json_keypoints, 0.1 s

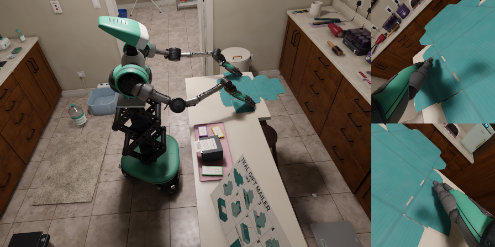R 688 -172 885, -8 0 -100, 100 1 -8, 29, tips 56 104 74, 27 143 97, 5 154 102, -18 145 97, -40 123 85. L 682 170 882, -9 0 -100, -100 -2 9, 28, tips 55 -104 74, 26 -141 100, 4 -153 102, -18 -145 97, -40 -123 85. Base. Camera 350 -1490 2007, -1 73 -68, 99 -6 -8
{"right": {"points": [697.6, -172.6, 1004.3, 663.2, -172.4, 886.7, 712.2, -171.9, 882.7], "thumb": [55.6, 104.2, 73.9], "index": [26.6, 143.2, 96.9], "middle": [4.7, 153.6, 102.0], "ring": [-17.7, 145.1, 97.3], "little": [-40.1, 122.6, 85.1]}, "left": {"points": [692.7, 169.8, 1001.4, 657.8, 169.3, 884.0, 705.9, 170.3, 879.7], "thumb": [55.2, -103.7, 74.0], "index": [26.2, -140.7, 100.5], "middle": [3.8, -153.2, 102.2], "ring": [-17.6, -144.7, 97.5], "little": [-40.3, -123.2, 85.0]}, "base": [0.0, 0.0, 0.000]}

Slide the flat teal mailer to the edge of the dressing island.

{"right": {"points": [697.7, -172.7, 1001.9, 663.2, -172.6, 884.3, 712.5, -171.9, 880.3], "thumb": [55.7, 104.7, 74.2], "index": [26.3, 143.3, 97.1], "middle": [4.8, 153.6, 102.0], "ring": [-17.4, 144.7, 97.9], "little": [-40.1, 122.5, 84.7]}, "left": {"points": [692.5, 170.6, 999.2, 657.7, 170.1, 881.8, 705.8, 171.1, 877.5], "thumb": [54.9, -104.0, 74.2], "index": [26.4, -143.2, 97.0], "middle": [3.9, -153.3, 102.0], "ring": [-17.9, -144.5, 97.4], "little": [-40.4, -123.3, 84.9]}, "base": [0.0, 0.2, 0.000]}
